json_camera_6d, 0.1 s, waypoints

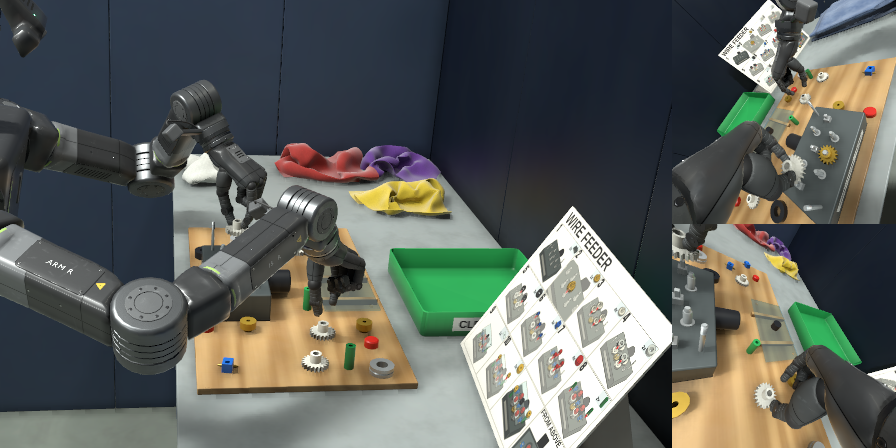R -17 130 1510, -8 92 38, 53 -28 80, 17, tips 15 24 124, 15 70 126, 6 44 74, -10 40 66, -21 39 60. L -175 -6 1650, -7 92 38, -90 -22 37, 5, tips 15 -32 124, 16 -59 125, 7 -45 62, -10 -43 56, -22 -42 51. Base. Camera 762, 8 -92 -38
{"right": {"position": [-0.017, 0.130, 1.510], "rotation": [-0.846, -0.264, 0.462, 0.526, -0.281, 0.803], "gripper": 0.017, "thumb": [0.015, 0.024, 0.124], "index": [0.015, 0.070, 0.126], "middle": [0.006, 0.044, 0.074], "ring": [-0.010, 0.040, 0.066], "little": [-0.021, 0.039, 0.060]}, "left": {"position": [-0.175, -0.006, 1.650], "rotation": [-0.426, 0.317, -0.847, -0.902, -0.222, 0.370], "gripper": 0.005, "thumb": [0.015, -0.032, 0.124], "index": [0.016, -0.059, 0.125], "middle": [0.007, -0.045, 0.062], "ring": [-0.010, -0.043, 0.056], "little": [-0.022, -0.042, 0.051]}, "base": [0.000, 0.000, 0.000]}

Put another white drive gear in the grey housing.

{"right": {"position": [-0.017, 0.142, 1.515], "rotation": [-0.840, -0.264, 0.474, 0.538, -0.283, 0.794], "gripper": 0.017, "thumb": [0.015, 0.025, 0.124], "index": [0.015, 0.069, 0.125], "middle": [0.006, 0.044, 0.073], "ring": [-0.010, 0.040, 0.066], "little": [-0.022, 0.040, 0.058]}, "left": {"position": [-0.197, 0.005, 1.637], "rotation": [-0.435, 0.307, -0.846, -0.897, -0.231, 0.377], "gripper": 0.000, "thumb": [0.017, -0.045, 0.120], "index": [0.018, -0.046, 0.121], "middle": [0.006, -0.045, 0.062], "ring": [-0.010, -0.043, 0.056], "little": [-0.021, -0.041, 0.051]}, "base": [0.000, 0.000, 0.000]}
